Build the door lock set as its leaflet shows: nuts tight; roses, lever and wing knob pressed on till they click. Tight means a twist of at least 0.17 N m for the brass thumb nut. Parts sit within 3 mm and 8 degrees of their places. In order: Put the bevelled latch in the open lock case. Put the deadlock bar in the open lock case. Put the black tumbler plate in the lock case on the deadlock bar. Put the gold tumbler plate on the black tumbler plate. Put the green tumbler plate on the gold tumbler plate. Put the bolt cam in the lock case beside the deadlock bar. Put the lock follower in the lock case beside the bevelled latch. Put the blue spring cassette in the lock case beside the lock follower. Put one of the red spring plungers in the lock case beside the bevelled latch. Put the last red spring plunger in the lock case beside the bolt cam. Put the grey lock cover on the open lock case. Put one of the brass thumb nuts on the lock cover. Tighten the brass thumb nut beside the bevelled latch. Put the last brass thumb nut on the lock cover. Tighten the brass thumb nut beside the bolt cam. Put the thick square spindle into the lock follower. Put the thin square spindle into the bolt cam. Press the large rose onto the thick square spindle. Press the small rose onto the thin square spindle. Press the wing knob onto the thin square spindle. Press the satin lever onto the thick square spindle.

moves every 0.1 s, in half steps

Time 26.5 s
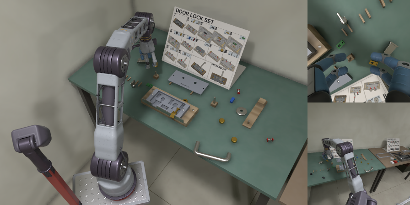C550 R463762539497600496469503595053t518466634i518534634m482535634r482465634e439679452

R456500625508386501500
R458504621506388501500
R461520608505400498500
R469540589505420498500
R481554553504452500500
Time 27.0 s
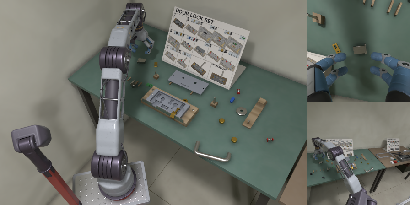C550 R453768569500600499404500529053t518466634i518534634m482535634r482465634e437698475

R493554521502478501500
R499534502
R500514500
hold
hold
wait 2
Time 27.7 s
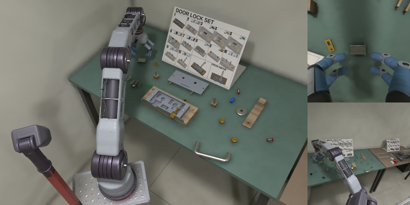C550 R452774570500600500403500524053t518466634i518534634m482535634r482465634e437701478

R501520498
R502540496
R502550496
R501542498
R500526500
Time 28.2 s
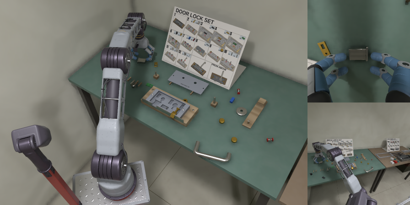C550 R453782570500600500403500524053t518466634i518534634m482535634r482465634e437702478

hold
hold
Rt500502498i500498498m500498498r500502498
Rt500506497i500495497m500495497r500505497
Rt500509497i500492497m500491497r500508497
Rt500510498i500490498m500490498r500510498
